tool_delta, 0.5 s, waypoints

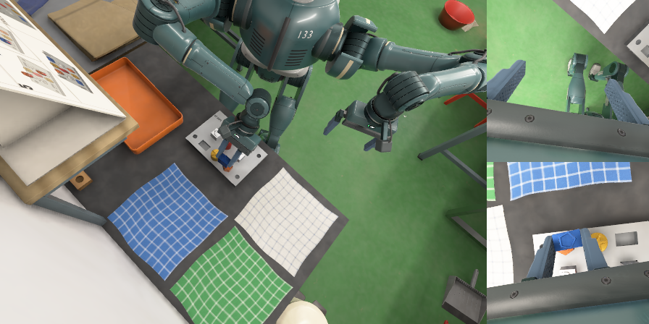R 60 706 282, -31 86 -40, -79 0 62, 35. L 379 563 304, 0 100 0, -94 0 33, 110. Base. Camera 800, 15 92 36, 99 -16 0

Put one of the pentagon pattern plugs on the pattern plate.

R408480454495500508465 L500500500500500500500 B500500500
